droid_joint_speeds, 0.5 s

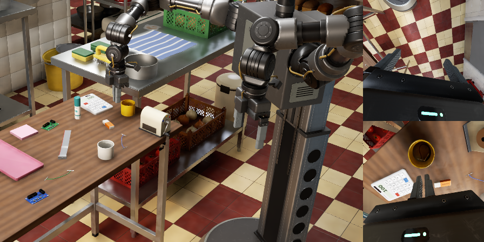R joints 100 47 -124 94 -62 4 124, 524 -402 76, 1 0 -100, -21 98 0, 8. L joints -22 132 30 120 -70 33 145, 410 417 350, 0 0 -100, 0 100 0, 110. Torso joints 772. Base. Camera 1139 1507 1092, -38 -79 -48, -91 40 6

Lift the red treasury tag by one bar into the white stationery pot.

[-0.06, 0.47, 0.04, 0.62, 0.33, -0.63, -0.02, 0.93, -0.01, 0.00, 0.00, -0.01, 0.00, 0.00, -0.01, 0.00, 0.000, 0.000, 0.000, 0.000]
